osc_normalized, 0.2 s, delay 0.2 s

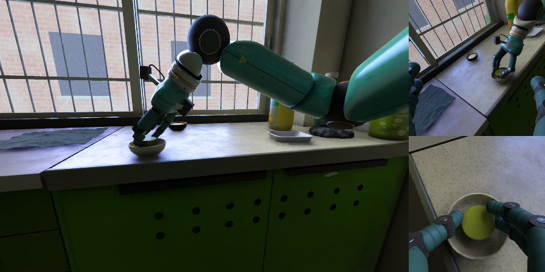R 537 -115 47, 52 39 -76, 70 -70 12, 31, tips 0 -25 146, 12 19 146, -12 28 147. L 442 134 241, 50 -85 -18, -82 -40 -41, 126, tips 0 75 145, 12 -74 147, -12 -74 147. Camera 169 -49 127, 83 -51 -23, -52 -85 0

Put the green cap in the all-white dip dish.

[0.000, 0.000, 0.000, 0.000, 0.000, 0.000, 0.74, 0.000, 0.010, 0.005, 0.000, -0.001, 0.005, 0.000, -0.012, 0.001, 0.000, 0.000, 0.000, 0.000, 0.000, 0.000, -1.00, 0.000, 0.000, 0.000, 0.000, 0.000, 0.000, 0.000, 0.000, 0.000]
